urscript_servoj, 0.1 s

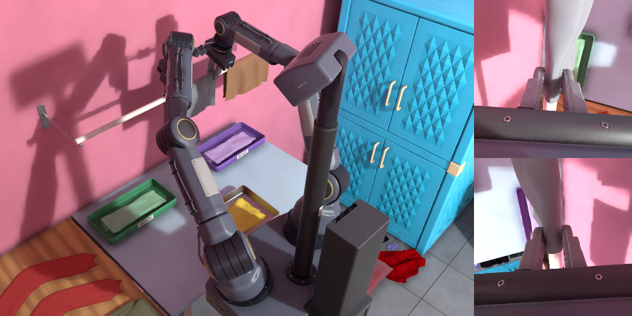R joints -15 33 -13 51 -14 77 -90, 630 -245 490, 34 0 -94, 94 3 34, 20. L joints -25 60 47 28 -68 97 -50, 624 -50 491, 34 0 -94, -94 -3 -34, 20. Torso joints 590. Base. Camera -486 721 1351, 54 -53 -65, -69 -72 2
servoj([-0.2533, 0.5745, -0.2225, 0.8987, -0.2418, 1.3508, -1.5626]) # right
rq_move(208) # right
servoj([-0.4412, 1.0509, 0.8178, 0.4889, -1.1875, 1.7010, -0.8802]) # left
rq_move(208) # left
set_torso([0.590])
set_base([0.000, 0.000, 0.0000])

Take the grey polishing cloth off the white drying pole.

servoj([-0.2590, 0.5662, -0.2223, 0.8953, -0.2436, 1.3570, -1.5600]) # right
rq_move(230) # right
servoj([-0.4492, 1.0461, 0.8164, 0.4801, -1.1916, 1.7077, -0.8874]) # left
rq_move(230) # left
set_torso([0.591])
set_base([0.000, 0.000, -0.0001])
